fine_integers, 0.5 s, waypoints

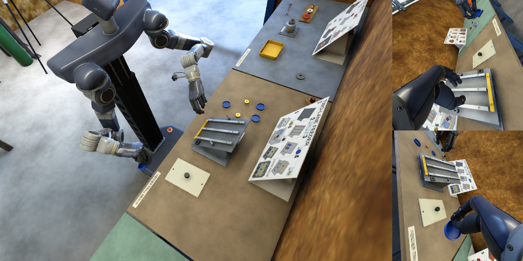R 363 -326 182, 49 -9 -87, 64 70 30, 0, tips 16 40 124, 25 50 126, 6 53 125, -10 43 56, -22 41 51. L 427 33 183, 49 -8 -87, -36 89 -29, 31, tips 15 -24 125, 24 -69 126, 6 -70 125, -10 -40 66, -21 -39 60. Base. Camera 811 -484 1008, -35 41 -84, 84 53 -10
36306,-32608,18223,10320,24145,1593,0,1556,3967,12440,2468,4955,12552,594,5281,12535,-987,4311,5568,-2167,4149,5110,42661,3273,18311,-5905,25766,-2701,3086,1539,-2368,12453,2412,-6934,12553,609,-6974,12539,-969,-3982,6600,-2120,-3888,5955,0,0,0

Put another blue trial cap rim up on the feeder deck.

38173,-30494,18858,10569,24007,1698,13,1913,5118,12080,2144,4127,12215,569,4873,12325,-1003,4296,5562,-2101,4064,5189,43298,5476,16819,-6333,26121,-2567,1932,1539,-2968,12453,2412,-6333,12553,609,-6474,12539,-973,-3980,6589,-2100,-3879,5959,-22,-10,0
